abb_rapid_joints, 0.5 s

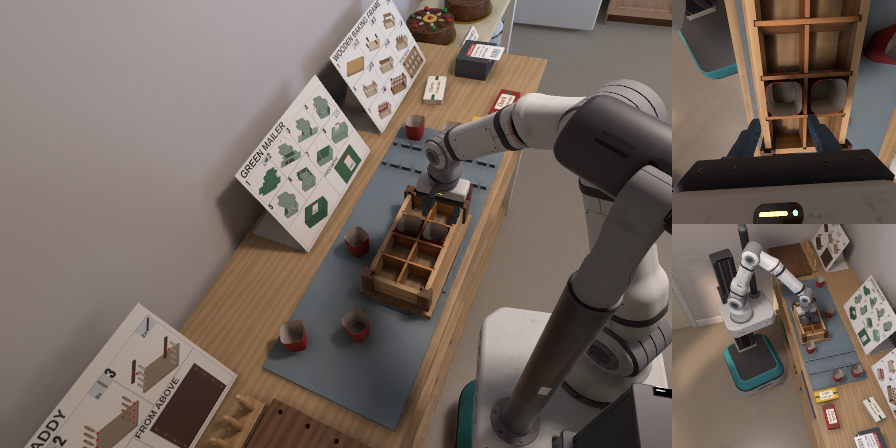R joints -48 17 118 1 43 59, 355 337 133, 0 3 -100, 19 98 3, 64. Torso joints 512. Base. Camera -346 292 1033, 56 26 -79, 23 -96 -15
MoveAbsJ [-48.4,17.4,117.9,1.2,43.4,58.8], vmax, fine, tool0;
g_MoveTo 63.9;
Set_torso [512.0];
Set_base [0.0,0.0,0.0];

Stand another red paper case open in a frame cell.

MoveAbsJ [-36.1,24.9,105.8,0.2,48.9,38.1], vmax, fine, tool0;
g_MoveTo 68.9;
Set_base [-0.1,0.0,0.0];
